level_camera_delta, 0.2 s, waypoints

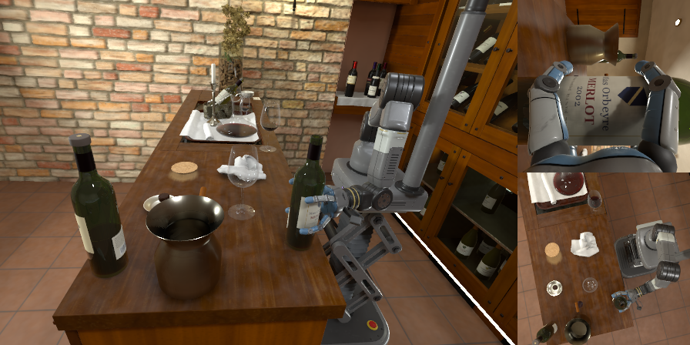R 125 382 572, -95 0 -30, -21 -70 68, 109, tips 0 -62 124, 62 0 123, 0 61 124, -61 0 124. Camera 1432, 3 46 89, 100 -7 0

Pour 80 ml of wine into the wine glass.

R500500501500500500492t500497500i506500500m500489500r511500500
